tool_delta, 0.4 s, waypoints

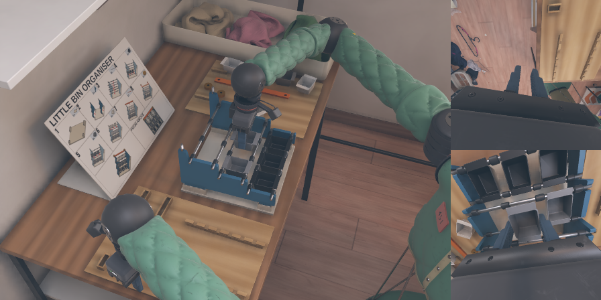R 52 962 954, -1 100 1, -31 0 -95, 51. L -170 878 468, 0 100 -1, 60 1 80, 22. Camera 1105, 0 73 69, 100 0 0

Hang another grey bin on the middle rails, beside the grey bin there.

R501499501500500500496 L500500500500500500500
